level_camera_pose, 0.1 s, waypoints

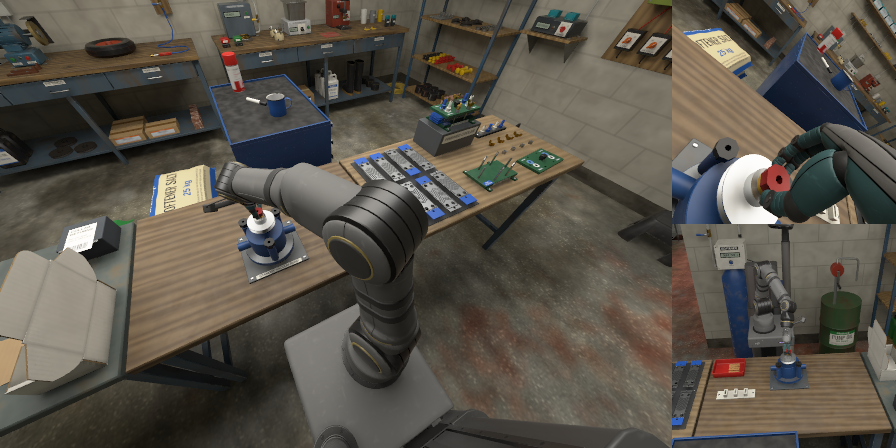R -225 474 429, 0 100 -2, -21 2 98, 23, tips 13 21 104, 20 56 105, 5 57 105. Base. Camera 659, 0 78 63, 100 0 0
R444619357500600498479502598023t500500500i500500500m500500500 B500500500

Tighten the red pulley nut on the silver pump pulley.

R444618358500600500543500591008t502513496i499492498m500491497 B499499500
